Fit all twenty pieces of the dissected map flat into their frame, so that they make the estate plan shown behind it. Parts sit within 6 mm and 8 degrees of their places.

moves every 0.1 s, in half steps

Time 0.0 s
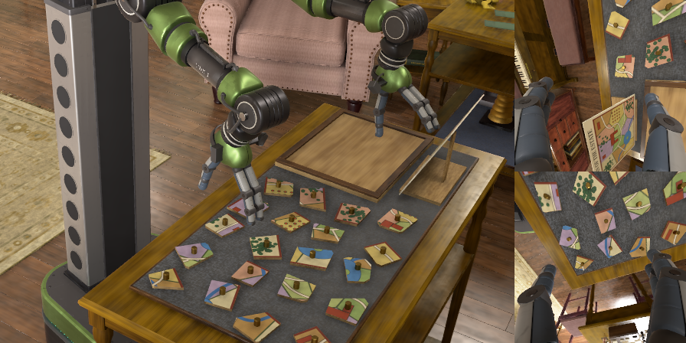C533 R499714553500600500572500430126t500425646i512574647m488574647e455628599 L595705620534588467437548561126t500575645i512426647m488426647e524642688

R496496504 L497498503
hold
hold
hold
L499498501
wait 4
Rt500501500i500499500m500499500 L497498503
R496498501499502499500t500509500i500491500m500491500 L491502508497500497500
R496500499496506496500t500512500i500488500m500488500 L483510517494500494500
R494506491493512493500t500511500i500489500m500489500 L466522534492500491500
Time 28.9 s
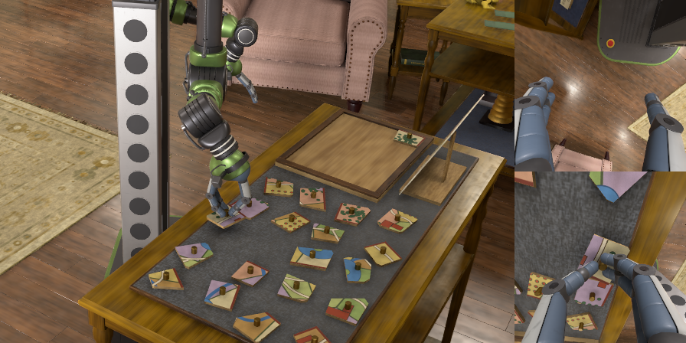C533 R499752601500600499403501525003t500489645i512509647m488510647e481716690 L496781800516599500401516503126t500575645i512426647m488426647e423694802

R553456529484448498500
R569470539480434497500
R579480543477424497500
R583484548475420497500
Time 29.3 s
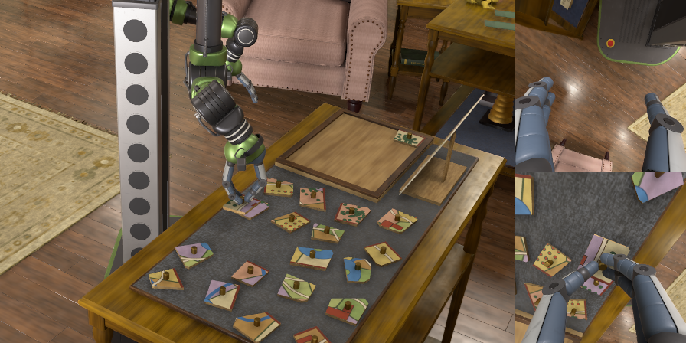C533 R509746606503599489400502493003t500489645i512509647m488510647e480716693 L496781800516599500401516503126t500575645i512426647m488426647e423694802

R583486548472418497500
R581486549469418497500
R580486550468418495500
R579488552466418497500
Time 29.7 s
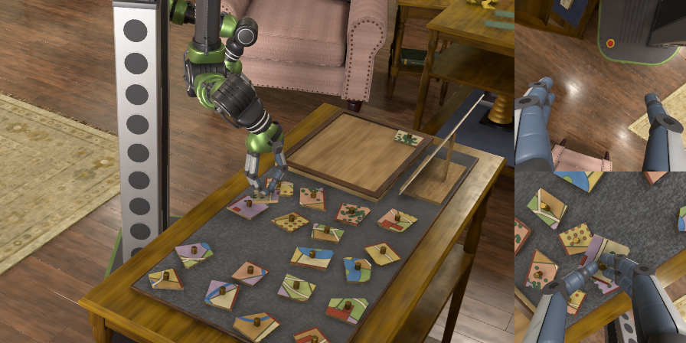C533 R522744614512596476414498450003t500489645i512509647m488510647e479716697 L496781800516599500401516503126t500575645i512426647m488426647e423694802

R577486550466420497500
R576488552463420497500
R574486550463422497500
R573488552462422498500
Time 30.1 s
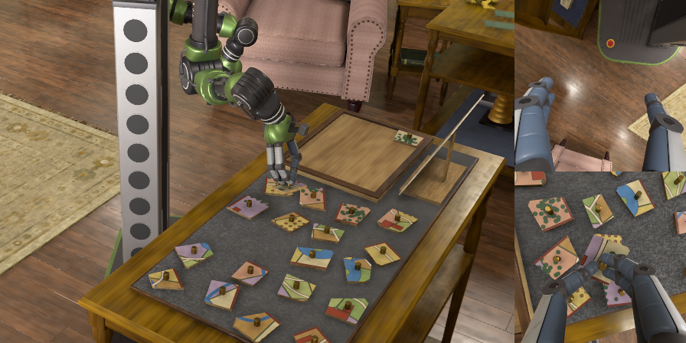C533 R535742621526590466443486419003t500489645i512509647m488510647e476715701 L496781800516599500401516503126t500575645i512426647m488426647e423694802

R574488553460422500500
R574490553459422501500
R574490553459424501500
R573492555458424502500
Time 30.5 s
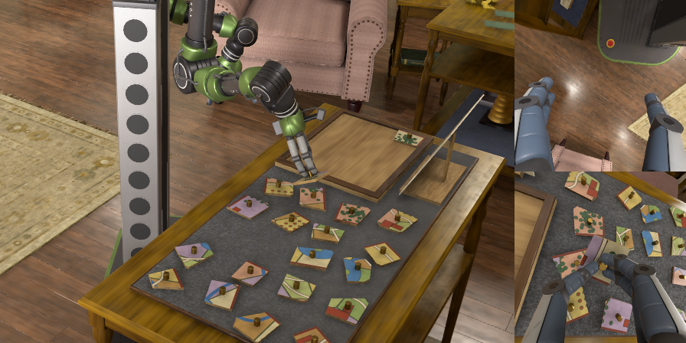C533 R547740630542582461481466408003t500489645i512509647m488509647e472715702 L496781800516599500401516503126t500575645i512426647m488426647e423694802

R573492557458424502500
R573492557458424505500
R573494560456424507500
R573494560455426508500
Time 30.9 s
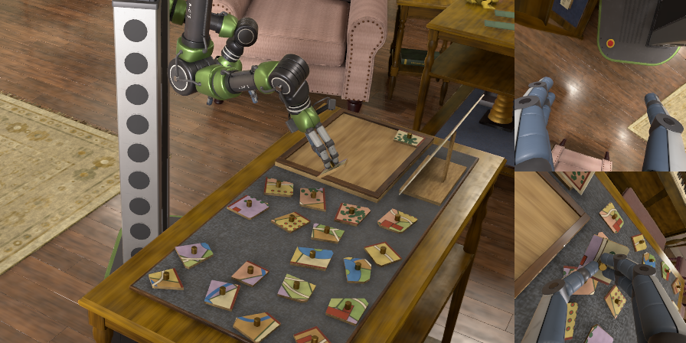C533 R559738639556574463519445419003t500489645i512509647m488509647e470715700 L496781800516599500401516503126t500575645i512426647m488426647e423694802

R571496562455426511500
R571496562453426512500
R571496562453428512500
R570496563452428514500
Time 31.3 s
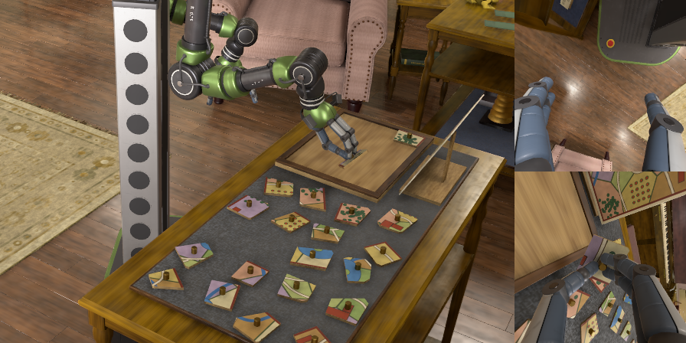C533 R571738649566569470551430450003t500489645i512509647m488509647e471715695 L496781800516599500401516503126t500575645i512426647m488426647e423694802

R569496564453428515500
R569498564453428518500
R567500566455428519500
R567500566455430522500
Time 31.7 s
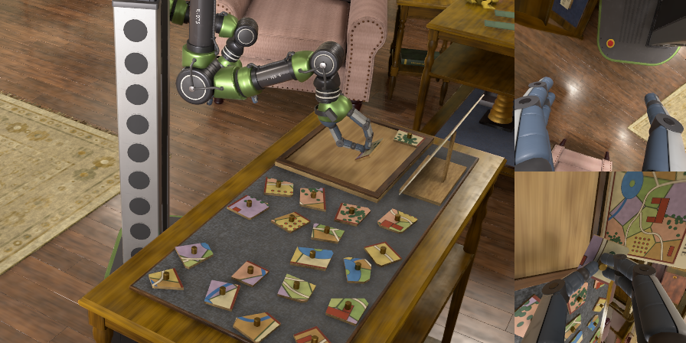C533 R582738659570568479569428494003t500489645i512509647m488509647e477716691 L496781800516599500401516503126t500575645i512426647m488426647e423694802

R564502566454430525500
R562502566456430526500
R562504566459430529500
R559504566461430532500
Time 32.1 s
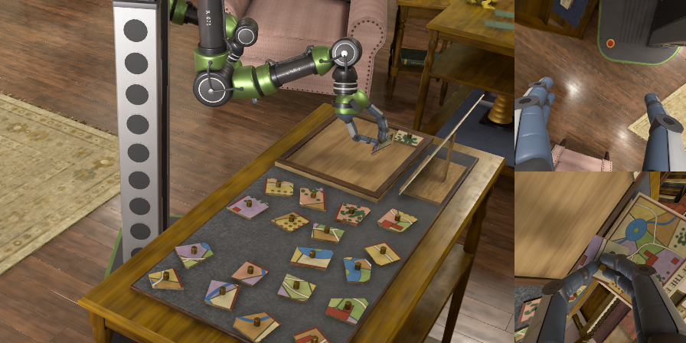C533 R592738670566574488572442538003t500489645i512509647m488509647e487716690 L496781800516599500401516503126t500575645i512426647m488426647e423694802

R557506564463430536500
R553508563466430539500
R552510561468430542500
R550512560473430544500
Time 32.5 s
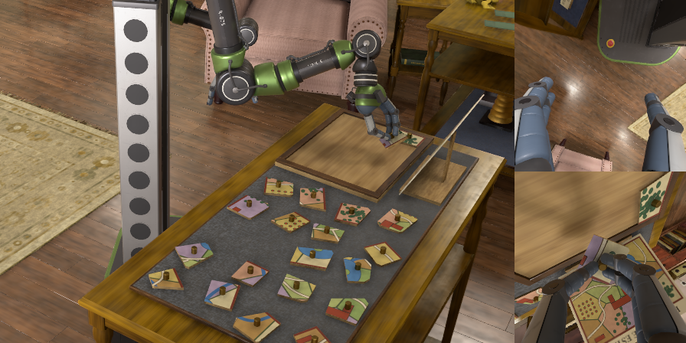C533 R601740680553585496559467573003t500489645i512509647m488509647e500714691 L496781800516599500401516503126t500575645i512426647m488426647e423694802

R549512559477430548500
R547514557478430549500
R545516557482432551500
R543522556485434551500
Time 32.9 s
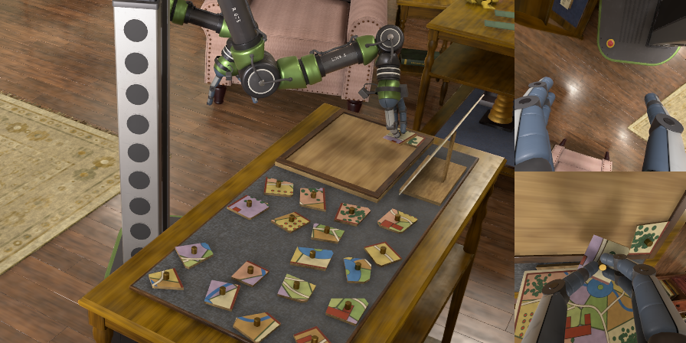C533 R608743690529596500532490594003t500489645i512509647m488509647e515709695 L496781800516599499401516503126t500575645i512426647m488426647e423694802

R539528554490436549500
R532536544492446541500
R522542534497458531500
R511538520498474518500
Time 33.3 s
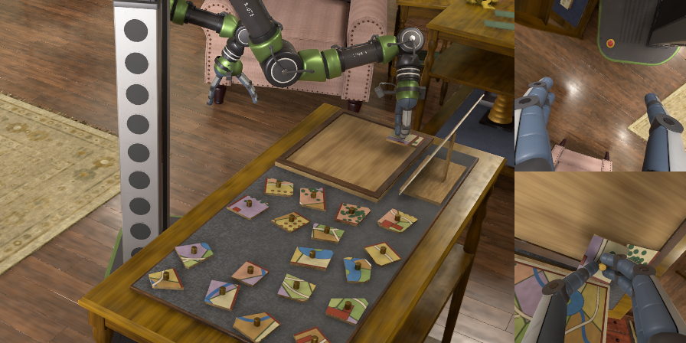C533 R613749697504600500503500600003t500489645i512509647m488509647e527703699 L496781800516599499401516503126t500575645i512426647m488426647e423694802

R504530510
R500518503
hold
hold
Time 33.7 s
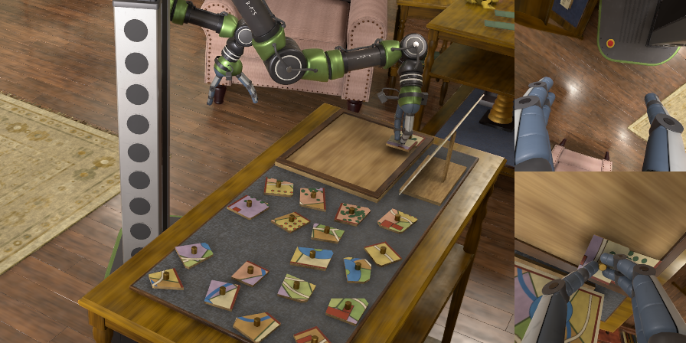C533 R614753699500600500497500600003t500489645i512509647m488509647e529702700 L496781800516599499401516503126t500575645i512426647m488426647e423694802

R500500500
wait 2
R499502499
R497504497
R497510497
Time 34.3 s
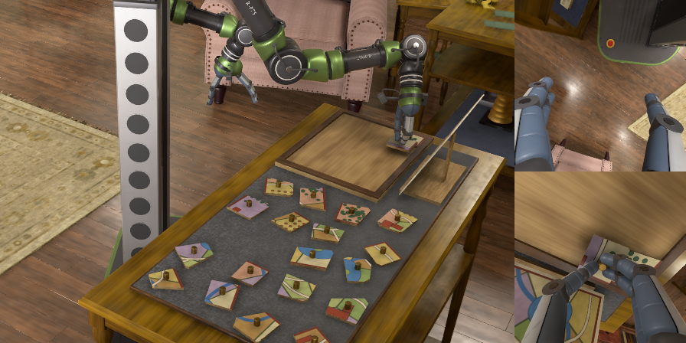C533 R614753699500600500497500600003t500489645i512509647m488509647e529702700 L496781800516599499401516503126t500575645i512426647m488426647e423694802

R499514499
R501514501
R506512503
R506510503
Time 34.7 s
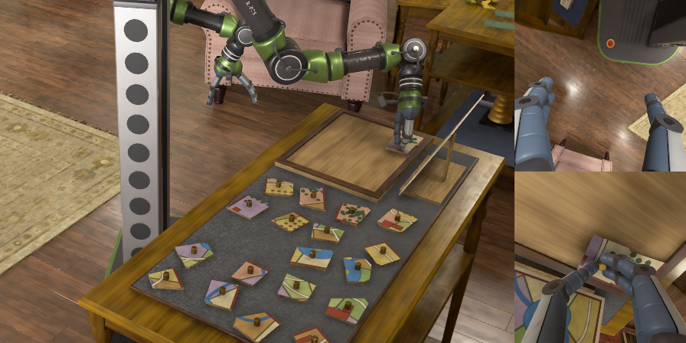C533 R615756699500600500497500600003t500489645i512509647m488509647e529702700 L496781800516599499401516503126t500575645i512426647m488426647e423694802

R504508501
R501506501t500499500i500500499m500500499
Rt500496500i500504500m500504500
Rt500495500i500507500m500506500
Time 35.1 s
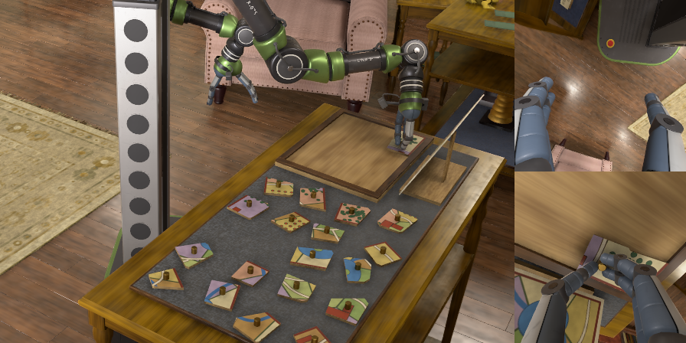C533 R615757699500600500497500600005t500488645i512510646m488510646e530702700 L496781800516599499401516503126t500575645i512426647m488426647e423694802

Rt500495500m500506501
Ri500504500
R497496500
R496482499t500498500
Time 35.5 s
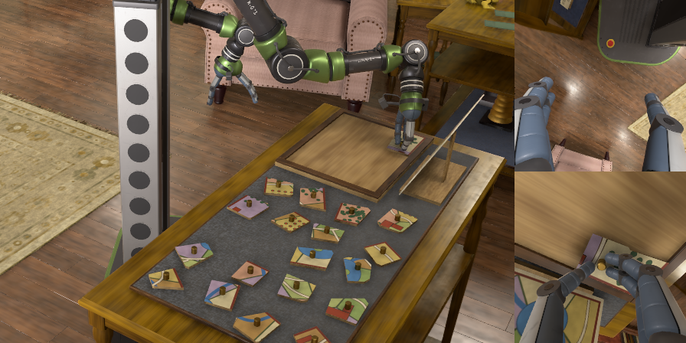C533 R615757699500600500497500600015t500483645i512516646m488515647e530702700 L496781800516599499401516503126t500575645i512426647m488426647e423694802

R496466496
R492454486t500500501
R482452470t500501500
R465460439t500501500
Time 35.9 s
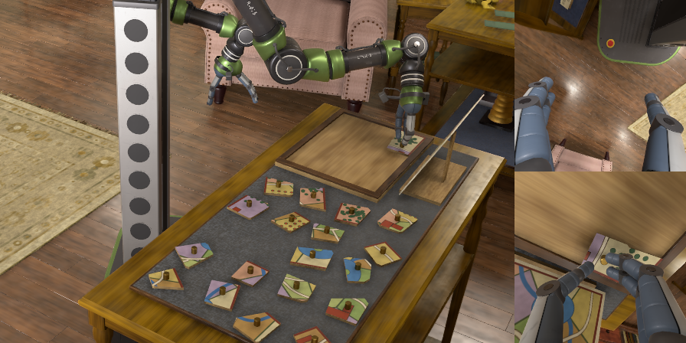C533 R614751697501600500497500600016t500483646i512516646m488516647e529702699 L496781800516599499401516503126t500575645i512426647m488426647e423694802

R446470407501502501500
R429484379
R421492362500504500500
R415498353
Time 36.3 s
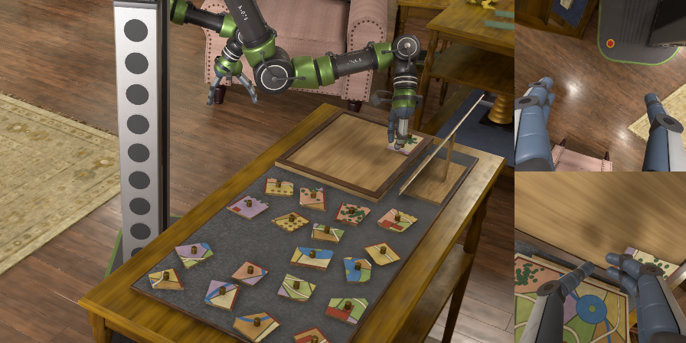C533 R605748681500600501498499600016t500483645i512516646m488516647e520707693 L496781800516599499401516503126t500575645i512426647m488426647e423694802

R415500351499504501500
R413502351499504501500
R414502352
R413502351499504501500
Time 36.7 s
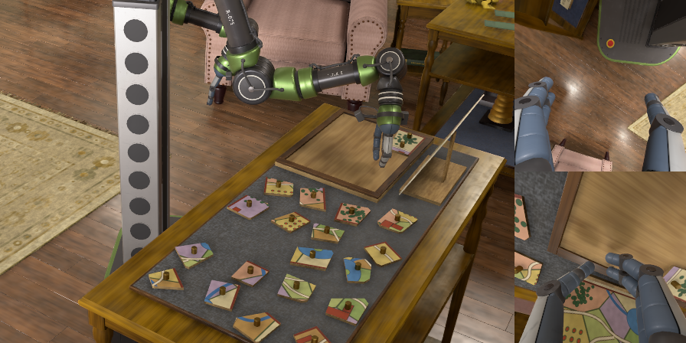C533 R592748656500600501500499600016t500483645i512516646m488516647e509712686 L496781800516599499401516503126t500575645i512426647m488426647e423694802

R414500352
R414500349497504500500
R415500351497504500500
R414500352
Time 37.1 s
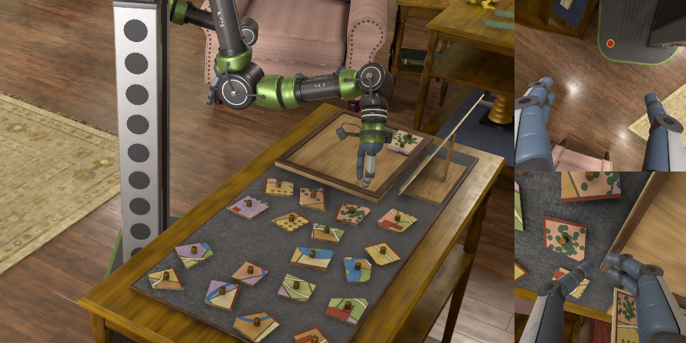C533 R579748632500600501502499600016t500483645i512516646m488516647e502713681 L496781800516599499401516503126t500575645i512426647m488426647e423694802

R414500352499504501500
R414500352
R415500351499504499500
R415500351499504499500
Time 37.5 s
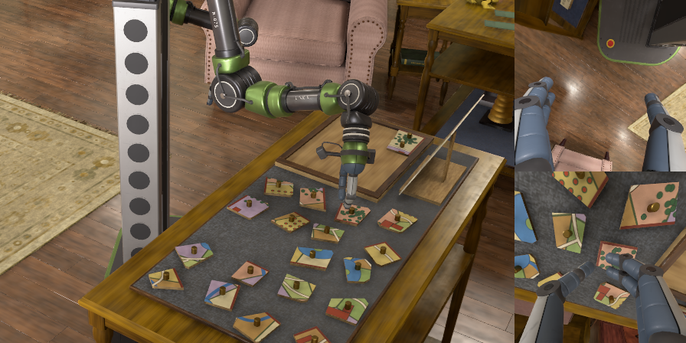C533 R566748608500600501503499600016t500483645i512516646m488516647e500713676 L496781800516599499401516503126t500575645i512426647m488426647e423694802

R415500351
R414500352497504500500
R414500352497504500500
R414500352499504501500
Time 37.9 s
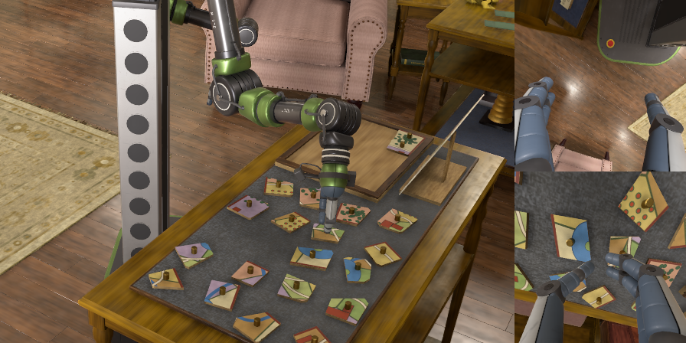C533 R552749584500600501505499600016t500483645i512516646m488516647e500711667 L496781800516599499401516503126t500575645i512426647m488426647e423694802

R414500352499504501500
R415500351
R414500352497504500500
R414498352497504500500
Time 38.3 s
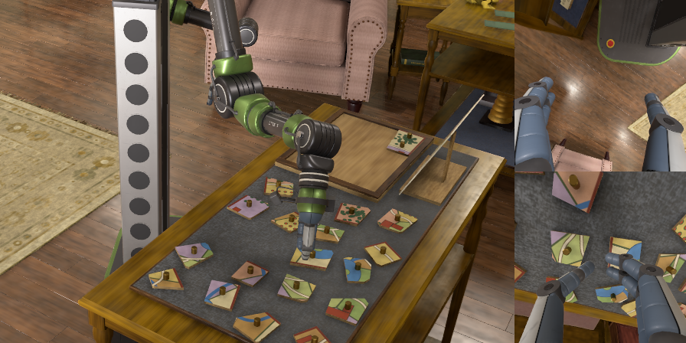C533 R539749560500600501507499600016t500483645i512516646m488516647e501706653 L496781800516599500401516503126t500575645i512426647m488426647e423694802

R414498352
R414500352497504500500
R417506355
R422512366499504499500
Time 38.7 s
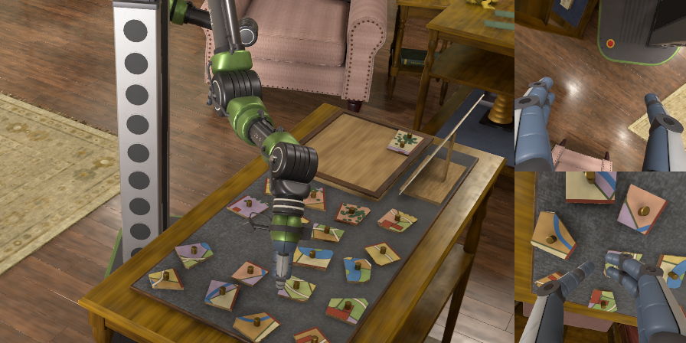C533 R526750536500600501509500600016t500483645i512516646m488516647e500696635 L496781800516599499401516503126t500575645i512426647m488426647e423694802

R433518383
R451520416
R471516447497502500500
R485510476
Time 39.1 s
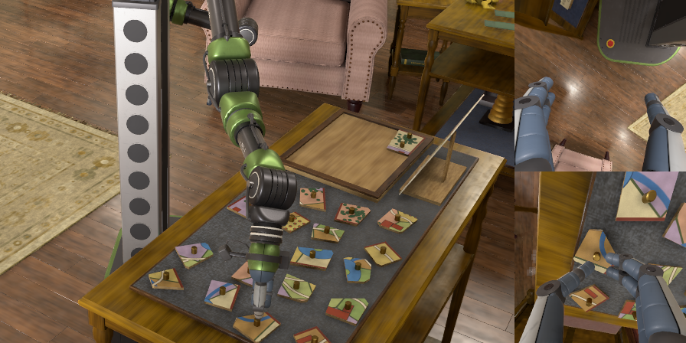C533 R517753520500600501511499599016t500483645i512516646m488516647e498682620 L496781800516599500401516503126t500575645i512426647m488426647e423694802

R494504491
hold
hold
hold
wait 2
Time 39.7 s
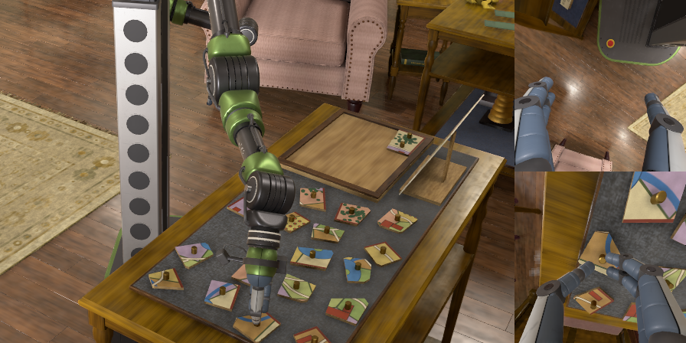C533 R516754518500600500511500599016t500483645i512516646m488516647e498680618 L496781800516599500401516503126t500575645i512426647m488426647e423694802

R500496503
R499496504
hold
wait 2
R500512503
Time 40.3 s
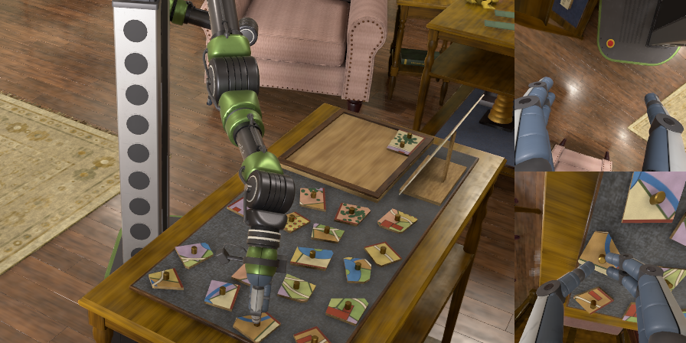C533 R516754519500600500511500599016t500483645i512516646m488516647e498681619 L496781800516599500401516503126t500575645i512426647m488426647e423694802

R500524503t500504500i500496500m500495500
R500530503t500505500
R500524503500500500500t500505500i500496500m500494500
R500516503t500505500i500495500m500494500
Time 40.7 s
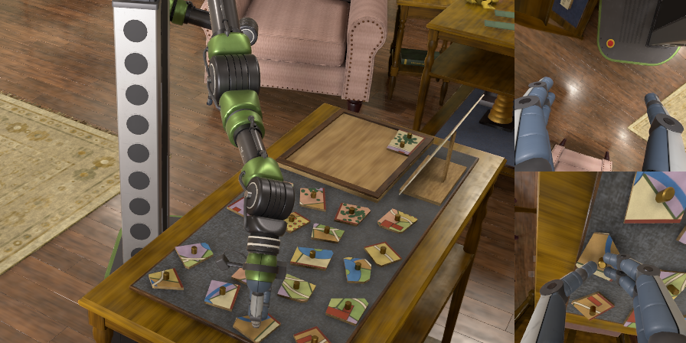C533 R516758519500600500511500599007t500488645i512512646m488511647e498679617 L496781800516599500401516503126t500575645i512426647m488426647e423694802

Rt500505500m500494500
Rt500499500i500498500m500499499
Rt500502499i500499499m500498499
Rm500499499
R499494501t500504499i500499500m500498500
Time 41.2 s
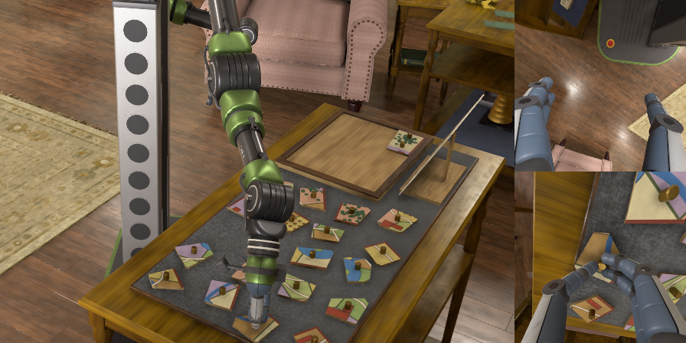C533 R516759519500600500511500599004t500489646i512511646m488508647e499678617 L496781800516599500401516503126t500575645i512426647m488426647e423694802

R499476501i500498500
R500456503
R506440514i500497499m500497499
R514436534500498500500
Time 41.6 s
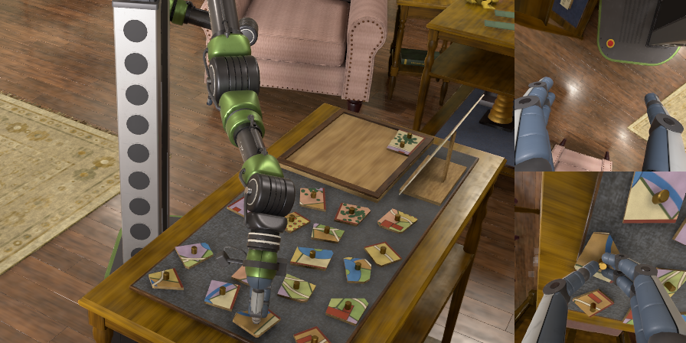C533 R516754519500600500511500599003t500490646i512511647m488508647e498681619 L496781800516599500401516503126t500575645i512426647m488426647e423694802

R529446570
R546460604500496500500
R559478635500494500500
R568488652501492501500
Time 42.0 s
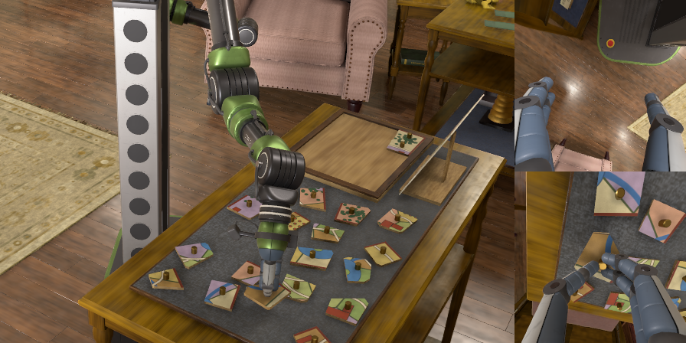C533 R522747532500600499509501600003t500490646i512511647m488508647e498694633 L496781800516599500401516503126t500575645i512426647m488426647e423694802

R570494661503492500500
R572498665503492500500
R572498665
R573500666501494499500
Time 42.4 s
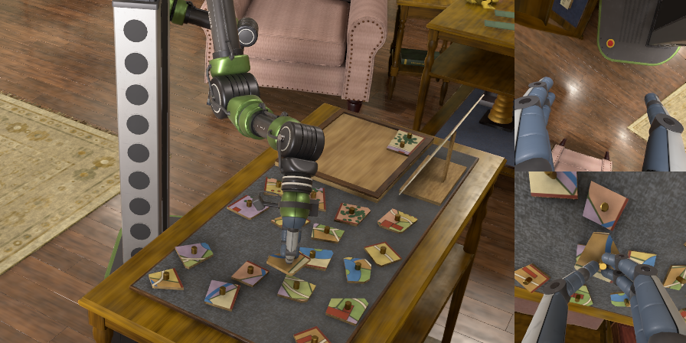C533 R533747558500600500505500600003t500490646i512511647m488508647e498706652 L496781800516599500401516503126t500575645i512426647m488426647e423694802

R573498666500494500500
R573500666500492500500
R572498665501492501500
R572498665503492500500
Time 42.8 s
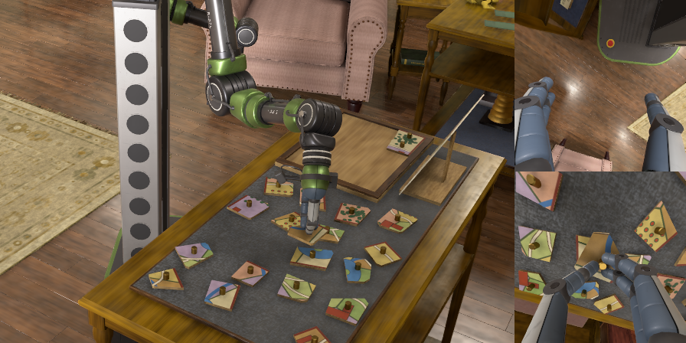C533 R545746584500600499501501600003t500490646i512511647m488508647e496712669 L496781800516599500401516503126t500575645i512426647m488426647e423694802

R573498663503494500500
R573500663501494499500
R573500663501494499500
R572500665501492499500
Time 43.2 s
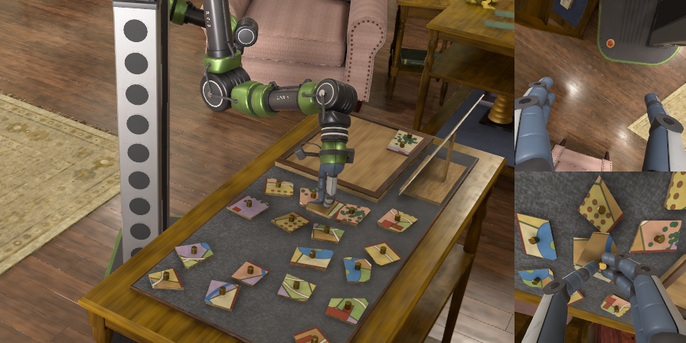C533 R556746610500600499498501600003t500490646i512511647m488508647e492715680 L496781800516599500401516503126t500575645i512426647m488426647e423694802

R573500666
R575500665501492501500
R575500665
R573500663503492500500
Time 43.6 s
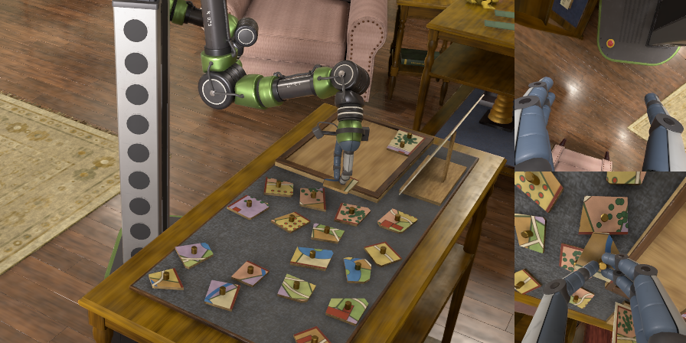C533 R568746636499600499494501600003t500490646i512511647m488508647e491715686 L496781800516599500401516503126t500575645i512426647m488426647e423694802

R573500663501492499500
R575500665501492499500
R575498665501494499500
R575498665501494499500
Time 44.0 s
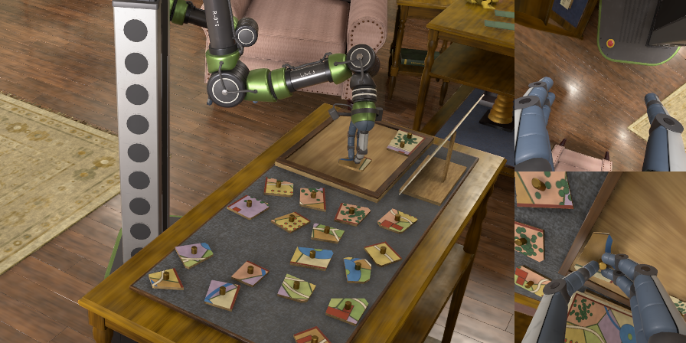C533 R579746662500600499490501600003t500490646i512511647m488508647e495715688 L496781800516599500401516503126t500575645i512426647m488426647e423694802

R575498665503494500500
R575500665501492501500
R575500665501492501500
R573500663501492499500
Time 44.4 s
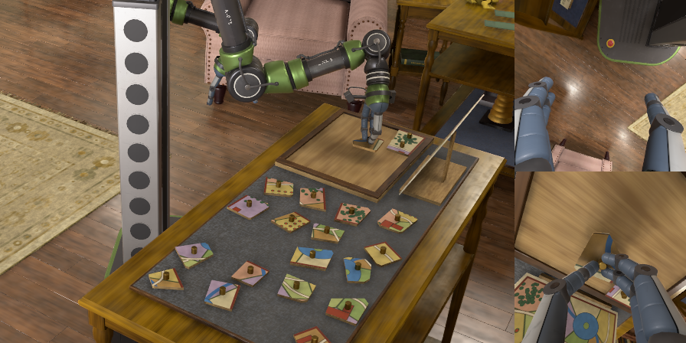C533 R591746688499600500486500599003t500490646i512511647m488508647e506712694 L496781800516599500401516503126t500575645i512426647m488426647e423694802

R572502659501494499500
R566508651501494499500
R555518628
R541528599501496499500
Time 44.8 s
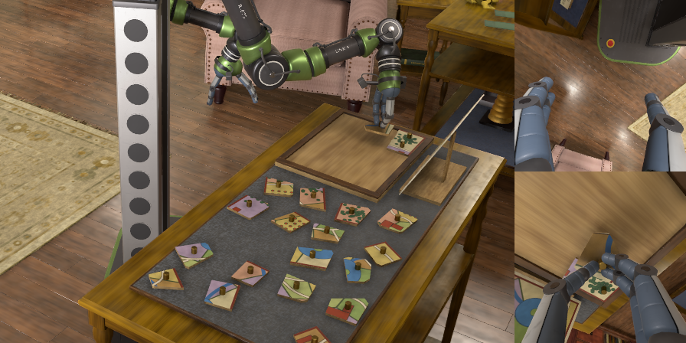C533 R602748712499600499483501599003t500490646i512511647m488508647e519707703 L496781800516599499401516503126t500575645i512426647m488426647e423694802

R525530560
R512526530
hold
R500508503
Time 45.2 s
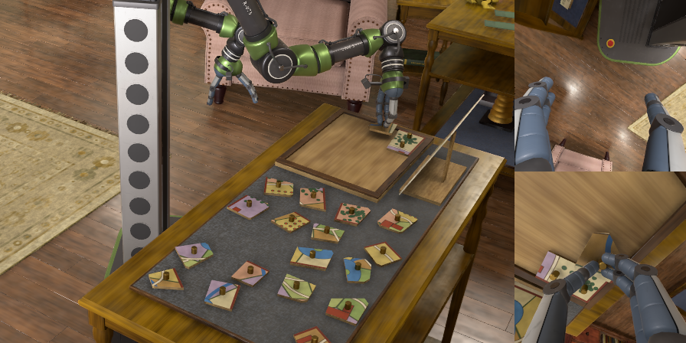C533 R605752720500600500482500598003t500490646i512511647m488508647e522705706 L496781800516599499401516503126t500575645i512426647m488426647e423694802

hold
hold
hold
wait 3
R496498496
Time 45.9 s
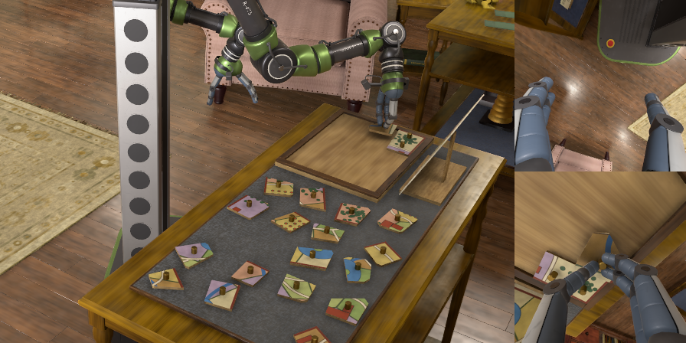C533 R605753720500600500482500598003t500490646i512511647m488508647e522705706 L496781800516599499401516503126t500575645i512426647m488426647e423694802

hold
hold
hold
hold
R499502499
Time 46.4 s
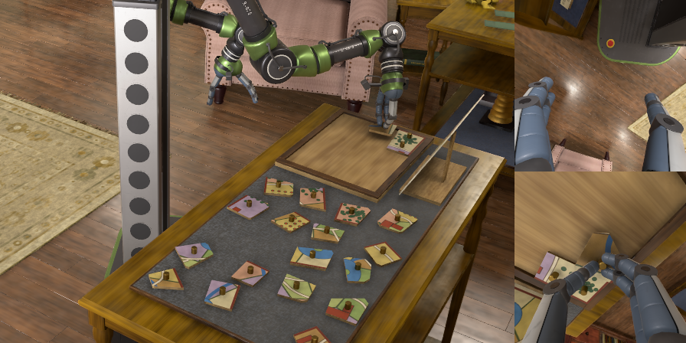C533 R605753720500600500482500598003t500490646i512511647m488508647e522705706 L496781800516599499401516503126t500575645i512426647m488426647e423694802

R500506500
R500510500
R500514500
R504514499
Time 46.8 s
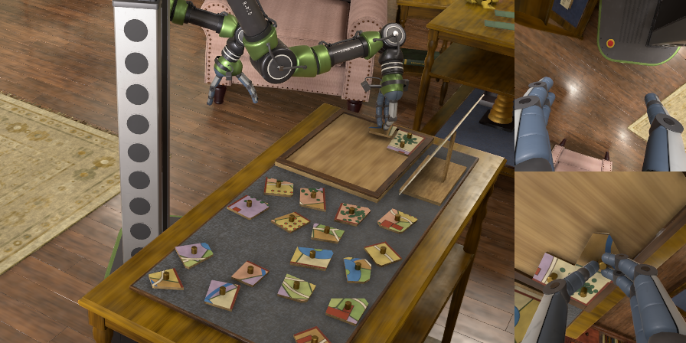C533 R605754720500600500482500598003t500490646i512511647m488508647e522705706 L496781800516599499401516503126t500575645i512426647m488426647e423694802

R509512497
R509510497
R507508499t500501499m500499499
R501506499t500501500i500499500m500499500
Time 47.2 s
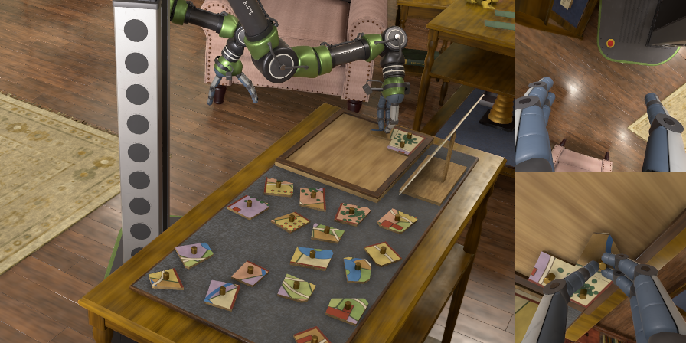C533 R607756719500600500482500598002t500490646i512511647m488508647e523704706 L496781800516599499401516503126t500575645i512426647m488426647e423694802

Rt500499500i500501500m500501500
Rt500498500i500503500m500503500
Rt500496500i500504500m500504500
Rt500495500i500505500m500506500
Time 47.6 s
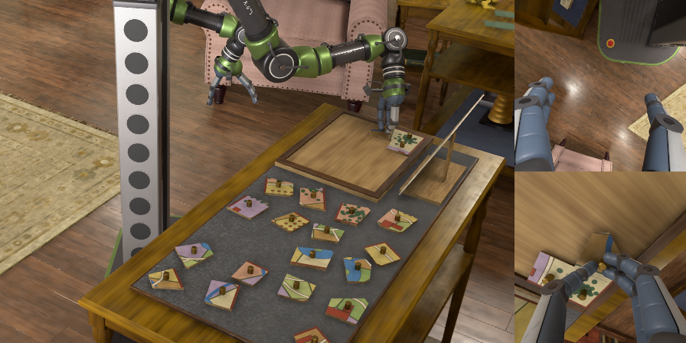C533 R607757719500600500482500598008t500487646i512514647m488510647e523704706 L496781800516599499401516503126t500575645i512426647m488426647e423694802

Ri500505500m500507500
Ri500502500m500505500
Ri500499500
Ri500499500
R497496500
